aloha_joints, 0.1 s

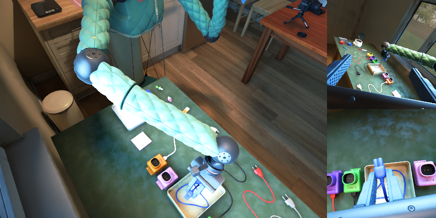R joints 92 45 -108 62 -112 89 116, 955 -616 172, -5 -55 -83, -99 10 0, 19. L joints 34 19 -10 143 -129 74 24, 613 73 506, 65 -76 -7, -73 -64 24, 110. Torso joints 672. Camera 999 -829 914, -39 45 -80, 75 66 1
[0.587, 0.333, -0.180, 2.501, -2.247, 1.294, 0.411, 1.00, 1.602, 0.782, -1.887, 1.087, -1.958, 1.557, 2.033, 0.17, 0.672]

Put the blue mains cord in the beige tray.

[0.587, 0.333, -0.180, 2.500, -2.247, 1.292, 0.409, 1.00, 1.541, 0.789, -1.868, 1.087, -1.942, 1.496, 2.043, 0.08, 0.672]
